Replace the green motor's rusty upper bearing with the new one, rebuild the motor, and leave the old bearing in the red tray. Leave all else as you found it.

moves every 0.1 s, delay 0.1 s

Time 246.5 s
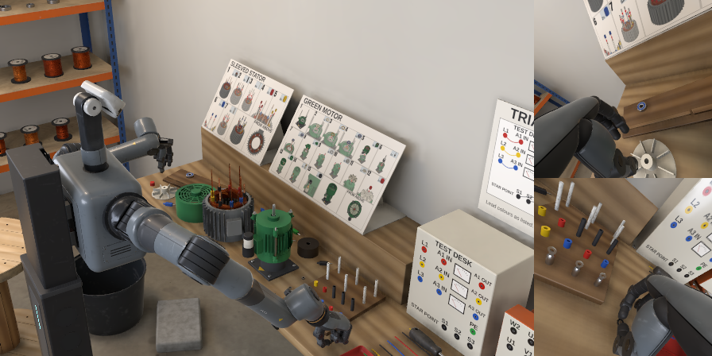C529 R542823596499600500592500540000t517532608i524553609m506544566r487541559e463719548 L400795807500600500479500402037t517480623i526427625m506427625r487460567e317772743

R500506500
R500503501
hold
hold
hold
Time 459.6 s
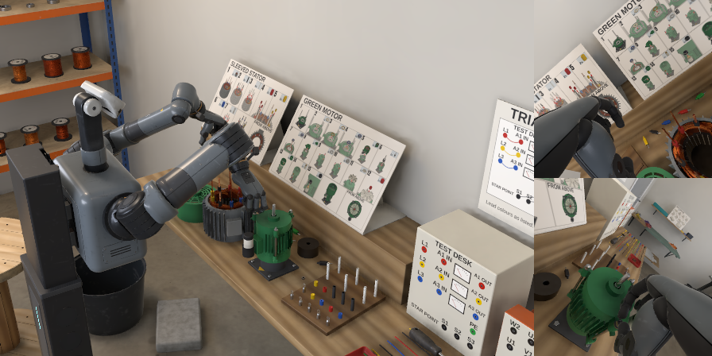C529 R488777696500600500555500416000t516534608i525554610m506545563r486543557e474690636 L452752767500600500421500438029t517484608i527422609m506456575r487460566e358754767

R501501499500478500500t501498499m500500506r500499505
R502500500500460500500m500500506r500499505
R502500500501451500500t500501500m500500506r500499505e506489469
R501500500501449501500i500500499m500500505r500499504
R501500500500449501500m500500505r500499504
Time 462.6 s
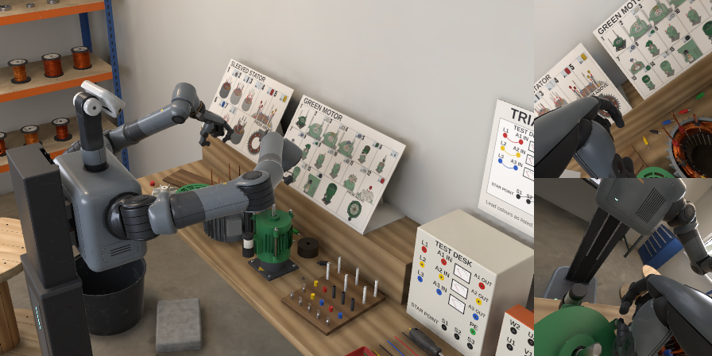C529 R487778697499600500400499496005t517531608i525561609m506544575r487541567e489715620 L452752768500600500421500438029t517484608i527422609m506456575r487460566e358754767

R500500500
Rt501503499i500497500
Rt500505499i499495500
R500500500500502500500t500505500
Rt500499500i500495500
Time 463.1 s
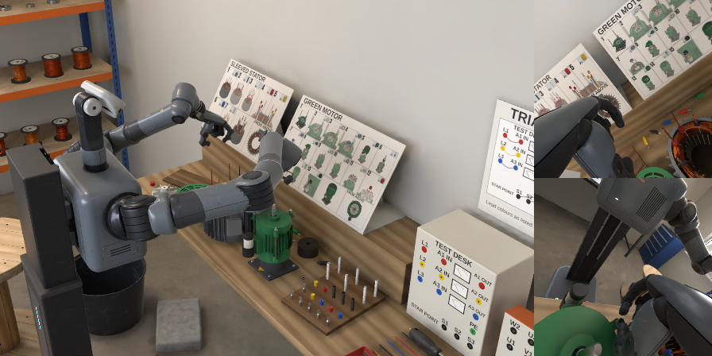C529 R487778697500600500400500496001t517533607i525559609m506544575r487541567e489715619 L452752767500600500421500438029t517484608i527422609m506456575r487460566e358754767

R500500499500502500500i499495500
Ri499495500
R500500500500502500500t501502499i500499499
Rt501505498i500497497m500500498r500500498
R501501500500506500500t501506498m500500497r500500497
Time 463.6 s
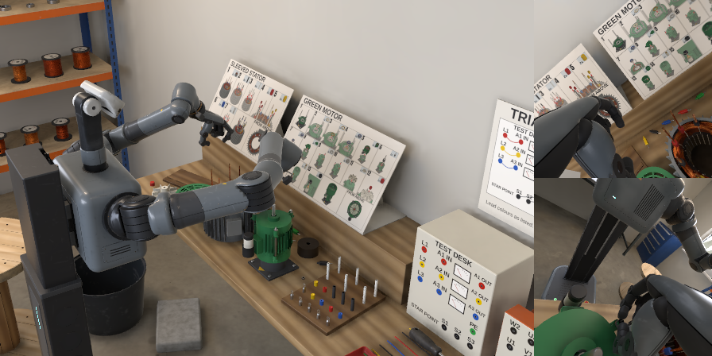C529 R487778697500600500400500500000t517533607i525554609m506544575r487541567e489715618 L452752767500600500421500438029t517484608i527422609m506456575r487460566e358754767

R501501501499524500500t501507498i500494497e501493481
R501501501499541499500m500500497r500500497
R502501500500549499500t500508497i499492496m500500497r500500497
R502502500500551500500t501508497m500500497e495480458
R502502499500551500500t501509496i499491495m500500497r500500497
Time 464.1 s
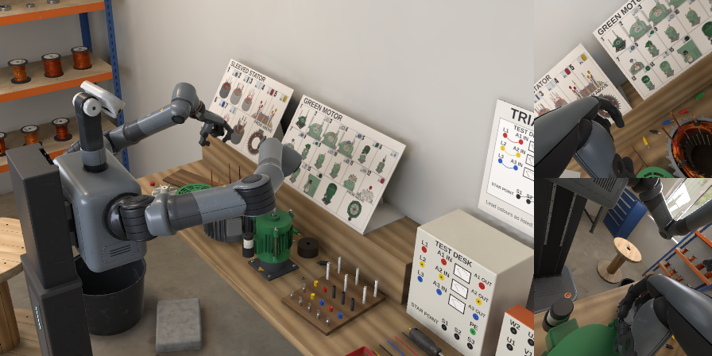C529 R488778697501600499418501557000t517534607i525555609m506544570r487541562e489709602 L452752767500600500421500438029t517484608i527422609m506456575r487460566e358754767

R502502499500549500500m500500497
R502502499501542500500t501510496m500500497r500501497e487471482
R502502499500534500500m500500497
R502502499500532500500
R502502499500529499500m500501498r500501498
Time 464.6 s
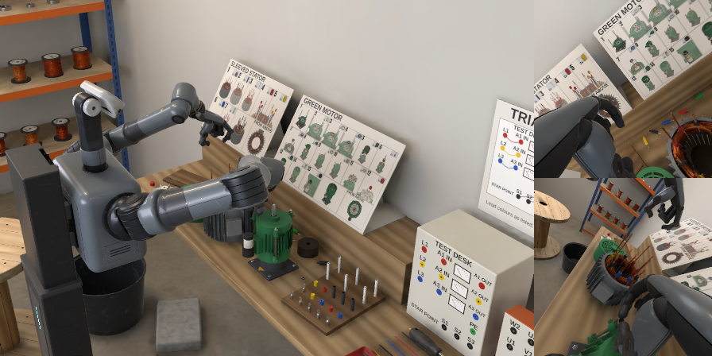C529 R488778697500600499482501598000t517534607i525555609m506544565r487542558e482693594 L452752767500600500421500438029t517484608i527422609m506456575r487460566e358754767

R501502498500526500500e490482502
R501502498500525500500e501504493
R500502499500525500500e509520488
R500502498500532500500e511526491
R501501498500543499500
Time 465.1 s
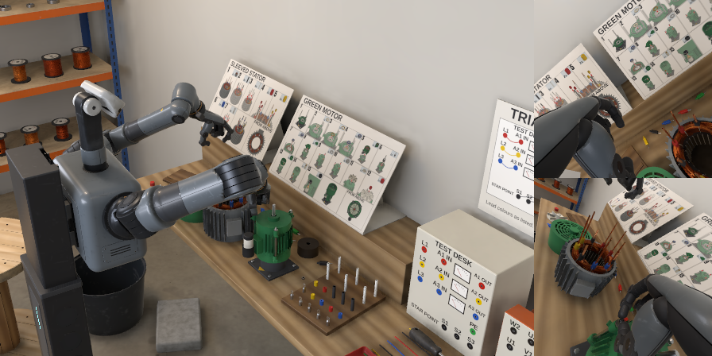C529 R489778697499600500531501595000t516535608i525555609m506545564r486542556e482694591 L453752767500600500421500438029t517484608i527422609m506456575r487460566e358754767

R501501498500550499500
R500501498500551499500e505499531
R500501498500551499500
R500502498499552499500e499494547
R500502498499551500500
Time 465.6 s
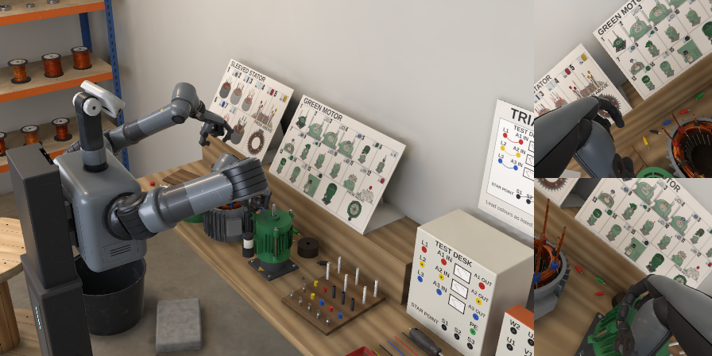C529 R489778696500600501594500535000t516535608i525555610m506545564r486542556e484695607 L452752767500600500421500438029t517484608i527422609m506456575r487460566e358754767

R499502498499551499500e494499548
R499502498499551499500e491499547
R499502499499551500500e489500544
R499502499499551500500
R498502499498550500500e488503535
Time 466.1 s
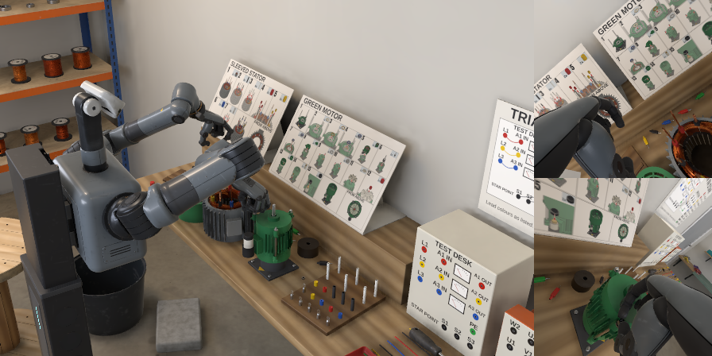C529 R488778696500600501583501445000t516535608i525555609m506545564r486542556e480695629 L452752767500600500421500438029t517484608i527422609m506456575r487460566e358754767

R499502499498537500500e487497526
R499502499499516500500
Rt503510496m500500499
hold
Rt503509496
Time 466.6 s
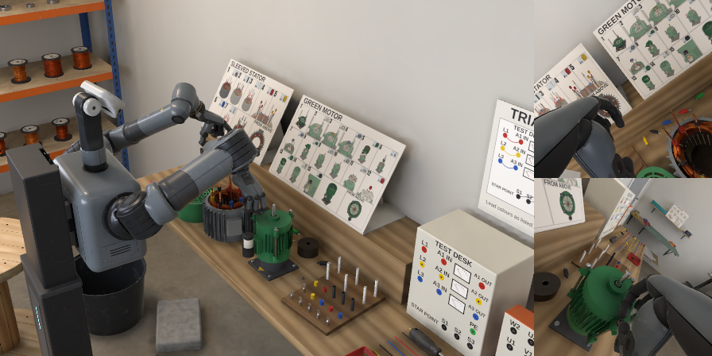C529 R488778696500600500553500415000t517535608i525555609m506545564r486542556e477694636 L452752767500600500421500438029t517484608i527422609m506456575r487460566e358754767

Rt501504499i500496498e498498502
R500502499499499500500t499500500i500501500m500500501
R500502499500498500500t500499500e495493503
Rt500498500i500502500e494492503
R500501499499498500500t500497500i500503500
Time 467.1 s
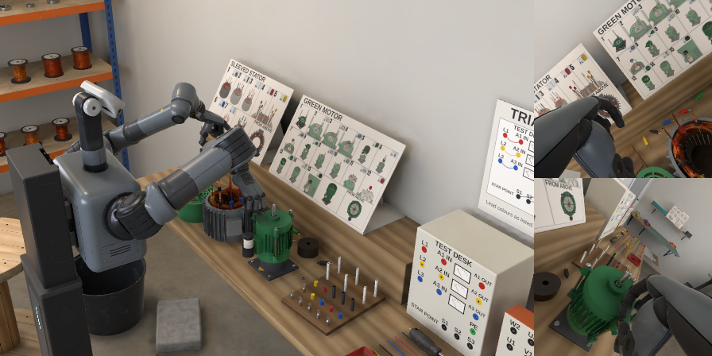C529 R488778696500600500554500416000t516534607i525555609m506545564r486542556e475692636 L452752767500600500421500438029t517484608i527422609m506456575r487460566e358754767

R500501499499497501500t500496500i500504500
R501500500500483501500t500496500
R502500500500464500500t500498500i500504500m500499502r500499502
R501499499500453500500t500501500m500499505r500499505
R501499499501450500500t501502500m500499507r500498507
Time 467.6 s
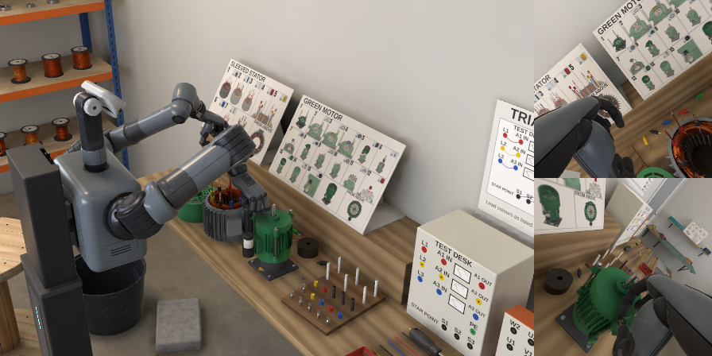C529 R488779696500600499581500441006t516530607i525560609m506544565r487542557e476689629 L453752768500600500421500438029t517484608i527422609m506456575r487460566e358754767

R501500501501450501500m500499507r500498506
R501500501501450501500m500500506r500499505
R502500501501450500500e507501454
R501499501501449500500r500500502
R500499501500449501500
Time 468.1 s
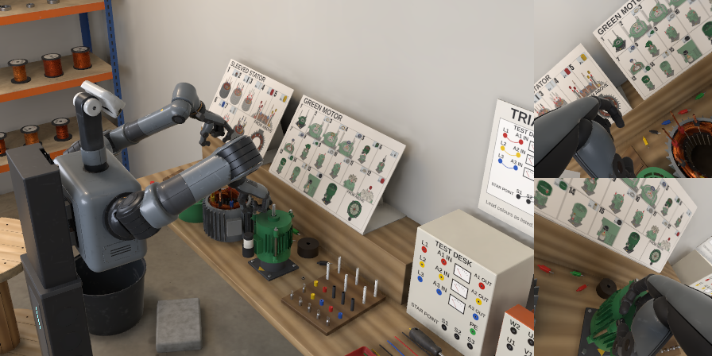C529 R489778696500600500595500530005t517531607i525562609m506544574r487540566e481689606 L453752767500600500421500438029t517484608i527422609m506456575r487460566e358755767

R501500501500449501500r500500501e502508460
R501500502501451501500
R501500501501454501500e495497482
R501501501501460501500
R501499501501469501500
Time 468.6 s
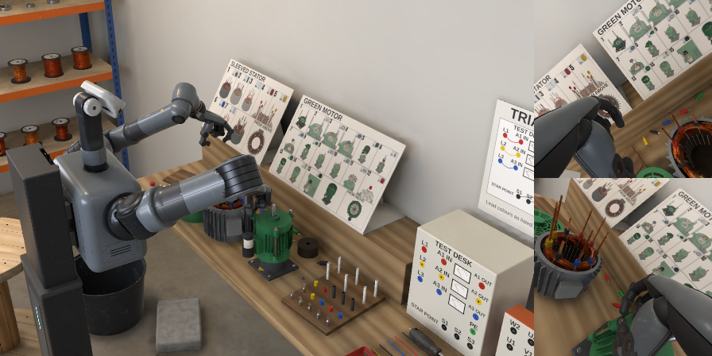C529 R488778696500600499535501594005t517531607i525562609m506544574r487540567e480689594 L453752767500600500421500438029t517484608i527422609m506456575r487460566e358754767

R502499501500475500500
R501499502500478500500e501500505
R499500502500477500500e513523493
R499501500500473500500e521543488
R500501499500467500500
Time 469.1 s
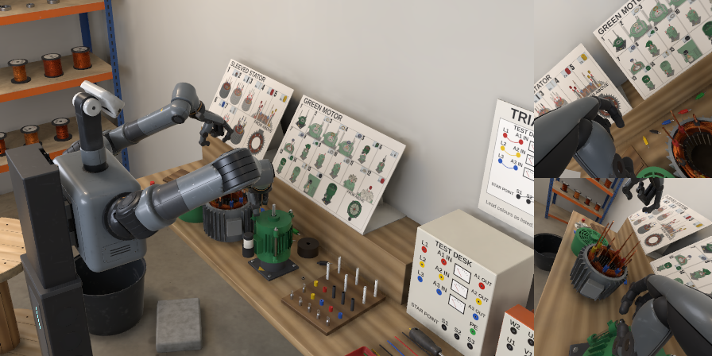C529 R488778698500600500489500599005t517531607i525562609m506544574r487540567e483695594 L452752768500600500421500438029t517484608i527422609m506456575r487460566e358754767

R500501499500462501500
R497500501500456501500
R497499502500452501500e511526529
R498499501500450501500
R498500500500448500500e505519544
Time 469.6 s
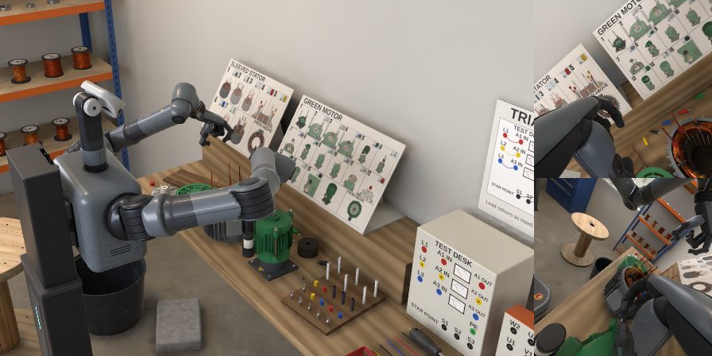C529 R488778697500600500423500564005t517531607i525562609m506544574r487540567e490711604 L452752767500600500421500438029t517484608i527422609m506456575r487460566e358754767

R498501499500449500500
R498500499500453500500e497509541
R499500500499471500500
hold
hold
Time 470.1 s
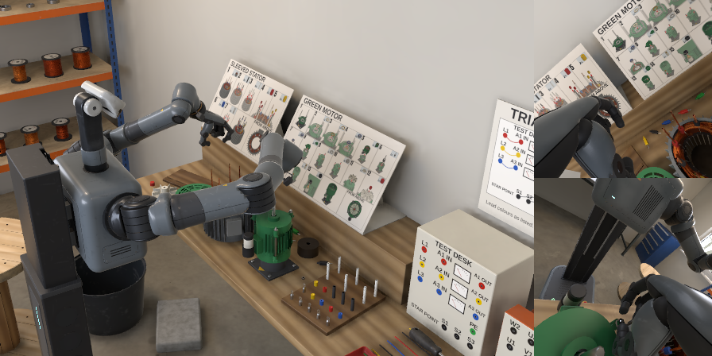C529 R487778697499600500400499496005t517531607i525562609m506544574r487540567e489716619 L452752768500600500421500438029t517484608i527422609m506456575r487460566e358755767

R501500499500500499500
hold
R500500500t500503500i500496499
R500500500500501499500t500504500i500494499
Rt500504500
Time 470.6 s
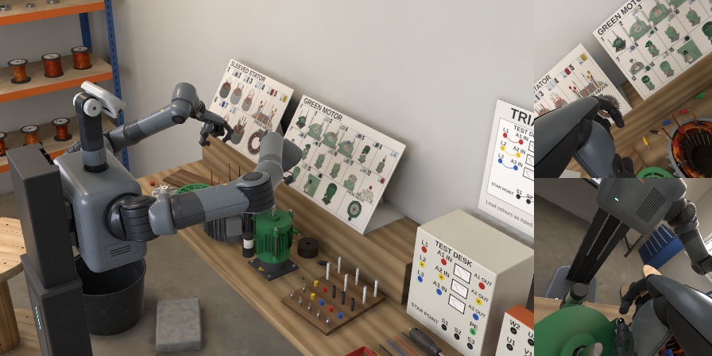C529 R487778697499600500400499496004t517532607i525561609m506544574r487540567e489716619 L453752767500600500421500438029t517484608i527422609m506456575r487460566e358755767

R500500499500502500500t500503500i500495500
Rt500498500i500496500
R499500500500502500500i500498500
Rt501503498i500498498r500500499
R501501500500502500500t501505498i500498498m500500497r500500497
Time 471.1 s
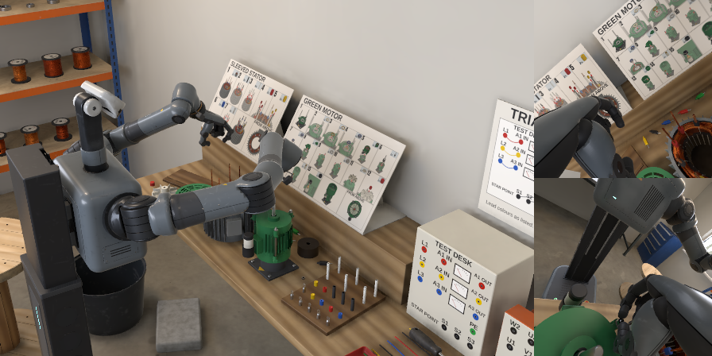C529 R487778697500600500400500499000t517533607i525554609m506544574r487540567e489716618 L452752767500600500421500438029t517484608i527422609m506456575r487460566e358755767

R501501500500506500500t501506498i500496497
R501500500500524500500t501505499i500496498m500500497r500500497
R501501500499541500500i500495498m500500497r500500497e502490465
R501501500500550500500m500500497r500500497
R501501500500551500500t501505498i500494497m500500497r500500497e495480459
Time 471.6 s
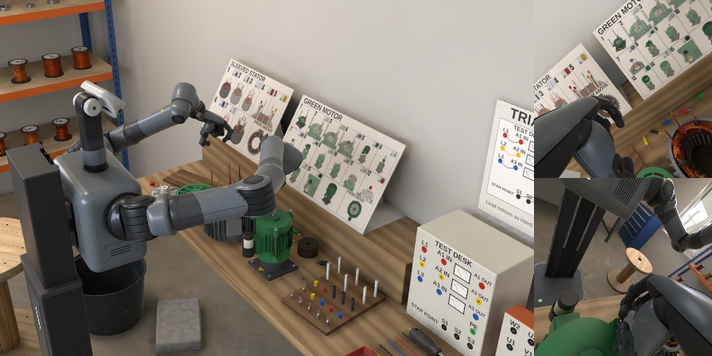C529 R488778697500600499409501541000t517534607i525555609m506544570r487540562e490712606 L453752767500600500421500438029t517484608i527422609m506456575r487460566e358754767

R502502499500551500500t501507498m500500497r500500497
R502502499500549500500t501508497i499493496m500500497
R501502499500542500500i499492496m500500497r500501498e487470481
R501502499500535500500t501509496i499491495m500500497
R502502499500533499500r500501499
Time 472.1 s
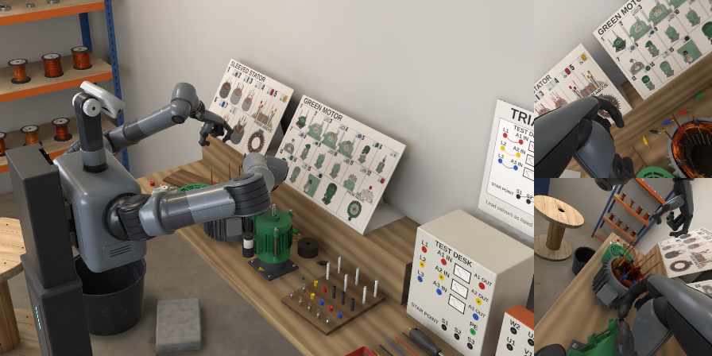C529 R488778697500600500471500596000t517535607i525555609m506544566r487541558e484698593 L452752767500600500421500438029t517484608i527422609m506456575r487460566e358754767

R501502499500530499500m500501498r500501499
R501501498500528500500r500501499e495492496
R500501499500527500500e505514489
R500501499500530500500e510526489
R500501498500539500500
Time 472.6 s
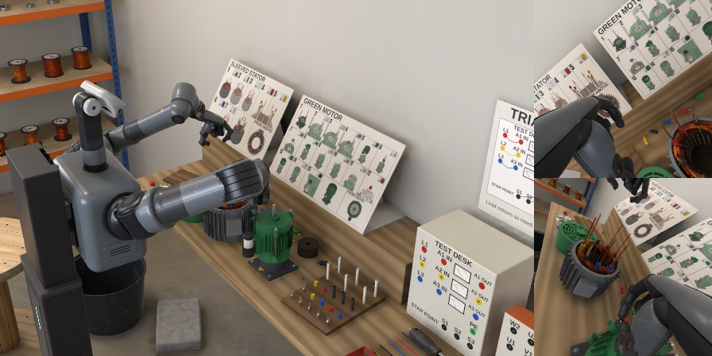C529 R489778697500600500525500597000t516535607i525555609m506545563r487542557e483697590 L453752767500600500421500438029t517484608i527422609m506456575r487460566e358754767

R500501498500548499500
R500501498500551499500
R500501498500551499500
R500501498499551499500e502495545
R499501499499552499500
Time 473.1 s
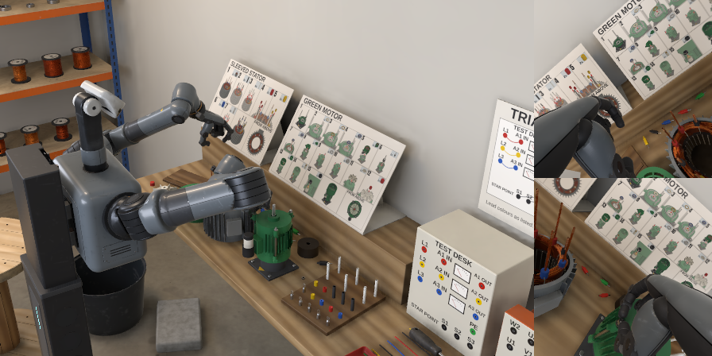C529 R489778696499600501590500543000t517535607i525555609m506545563r487542557e486699603 L452752767500600500421500438029t517484608i527422609m506456575r487460566e358754767

R499501499499551499500e496497549
R499502499499551499500e492496548
R499502499498551499500e490498546
R499502499498550500500
R498502499499551500500e487498537
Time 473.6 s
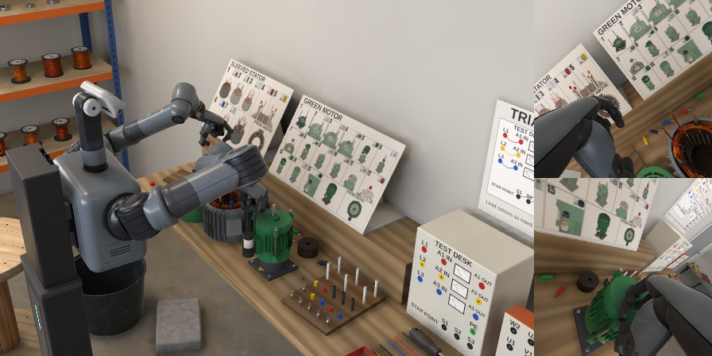C529 R488778696500600501592500461000t516535607i525555609m506545563r487542557e483698623 L452752767500600500421500438029t517484608i527422609m506456575r487460566e358754767

R498501499499545500500e480486535
R499501499499526500500
R499501499499509500500
R500501499
hold
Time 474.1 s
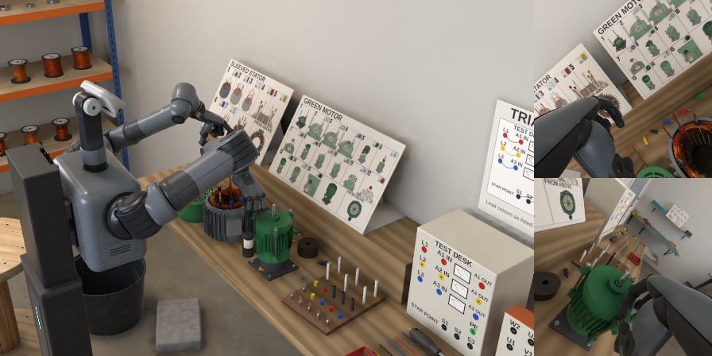C529 R488778696500600500553500415000t516534607i525555609m506545563r487542557e477695635 L452752768500600500421500438029t517484608i527422609m506456575r487460566e358754767

Rt502506498i500494497e497497502
R500501499500499500500t501502499i500499499
R500501499500498500500t500499500i500501500e496494502
Rt500498500i500502500e494492503
R500501500499498500500t500497500i500503500
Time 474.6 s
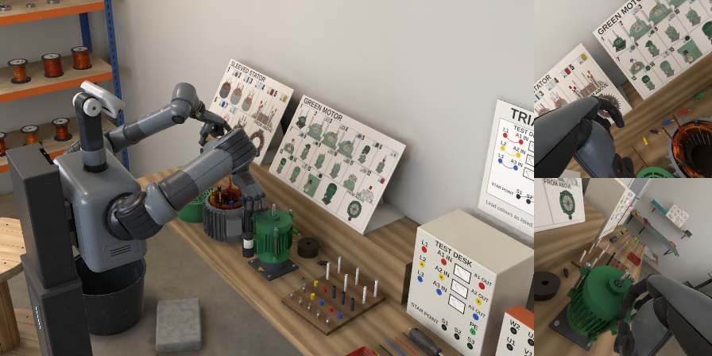C529 R488778695500600500554500416000t517534607i525555609m506545563r487542557e475692636 L452752767500600500421500438029t517484608i527422609m506456575r487460566e358754767

R500500500500497500500t500497500i500503500
R501500500500491500500t500497500i500503500
R502500500500474500500t500499500i500504500m500499505r500499504e501491488
R501500499500458500500t500501500m500498507r500499505
R501499499500450500500m500499508r500499505e510494466
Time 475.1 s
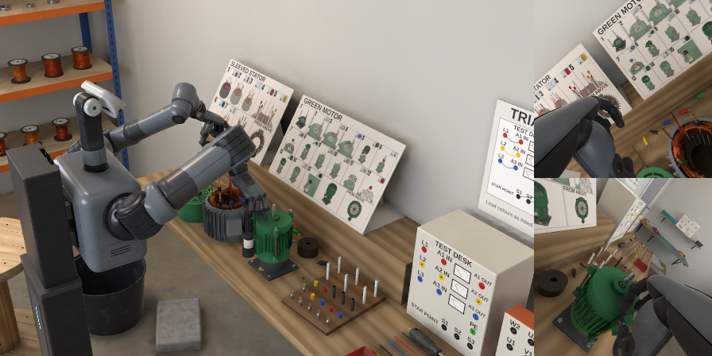C529 R488779696500600500575500434005t517530607i525560609m506544566r487541559e476689631 L453752768500600500421500438029t517484608i527422609m506456575r487460566e358754767

R501499500501450501500m500500506r500499506
R502500500501450501500m500501505
R502500501501449500500e507499457
R501500502500449500500m500500502
R500499502500450501500r500500501
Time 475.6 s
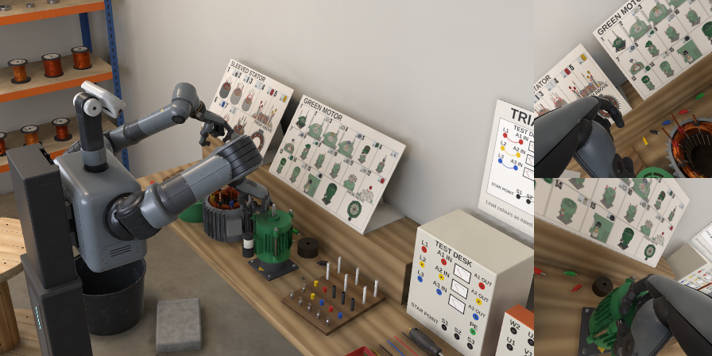C529 R489778696500600499598500521004t517532607i525561609m506544574r487540566e481689609 L453752767500600500421500438029t517484608i527422609m506456575r487460566e358754767

R501499501501449501500e503509454
R501500501501449501500
R501500501501452501500e496501475
R501500501501456501500
R501499501501464501500
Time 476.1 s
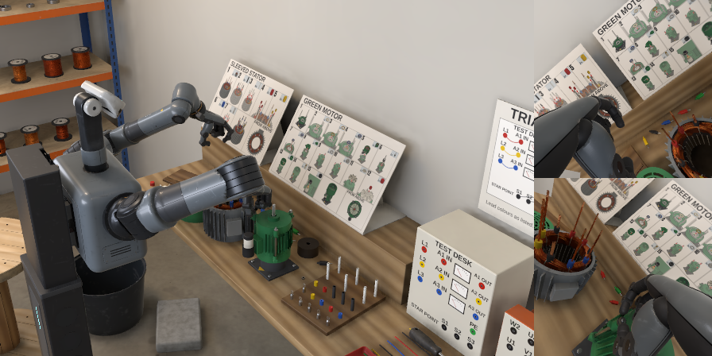C529 R488779696500600499543501590004t517532607i525561609m506544575r487540567e480690593 L453752767500600500421500438029t517484608i527422609m506456575r487460566e358755767

R501499501501472500500
R501500501500476500500
R501500502500477500500e507510501
R499500502500474500500e518535490
R499501500500469500500e522549489
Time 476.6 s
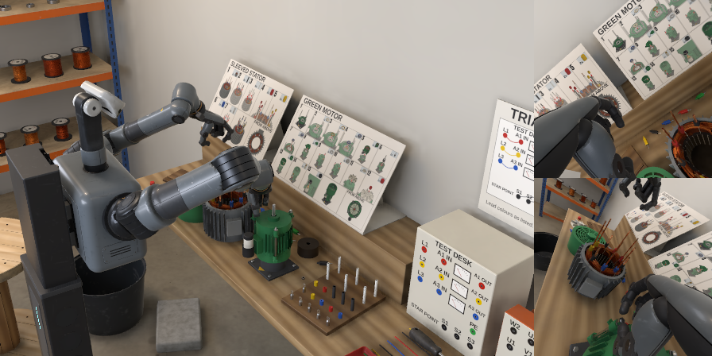C529 R488778698500600500498500600004t517532607i525561609m506544575r487540567e480688595 L452752767500600500421500438029t517484608i527422609m506456575r487460566e358754767

R500500499500465501500t501500501
R499500500500459501500
R497500501500452500500
R497500501500449500500
R498499501500449501500e506520541
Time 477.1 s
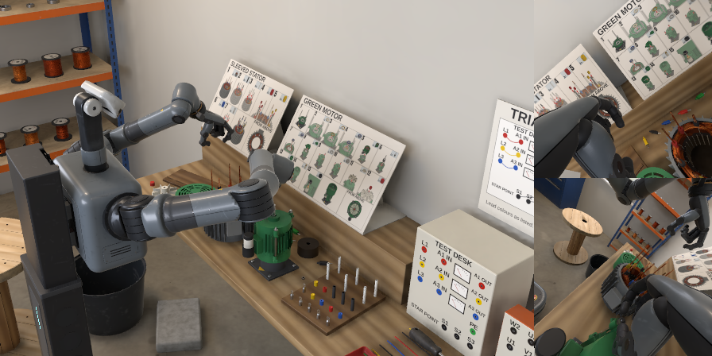C529 R488779697501600500428500569004t518532608i525561609m506544575r487540567e490713601 L452752767500600500421500438029t517484608i527422609m506456575r487460566e358754767

R498499500500449501500
R498500499500449500500e498511545
R499500499499463499500
R500499500499484499500
R500500500
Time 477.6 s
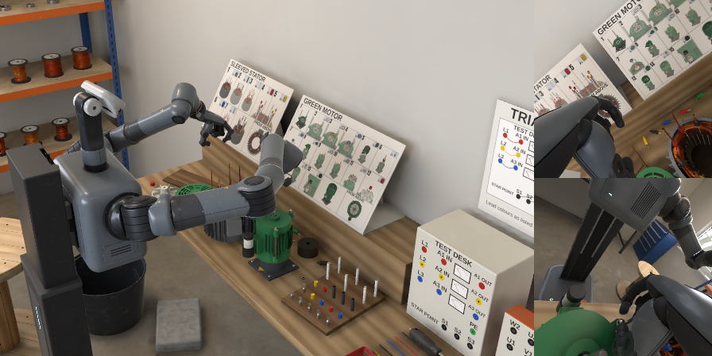C529 R487778697499600500400499497004t518532608i525561609m506544575r487540567e490718619 L452752768500600500421500438029t517484608i527422609m506456575r487460566e358754767

hold
hold
hold
Rt500504500i500496500
R500500500500501499500t500505500i500495500
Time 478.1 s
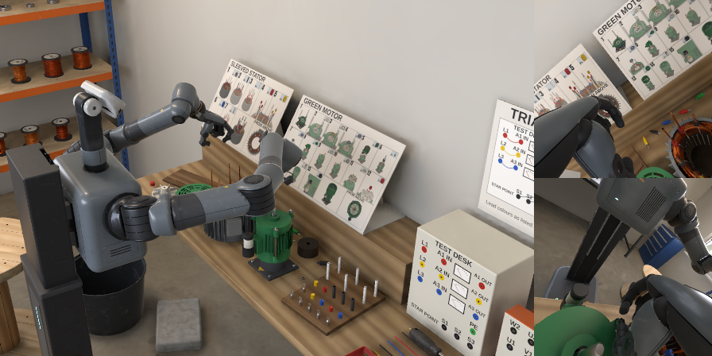C529 R487778697500600500400500496004t518532608i525561609m506544575r487540567e490718619 L453752767500600500421500438029t517484608i527422609m506456575r487460566e358754767

R500500500500502500500
R500500499500502500500t500499499i500495500
R499500500500502500500t500498499i500495500
R499500500500502500500i500495500
R500500500500502500500t500504498i500498498m500500499r500500499
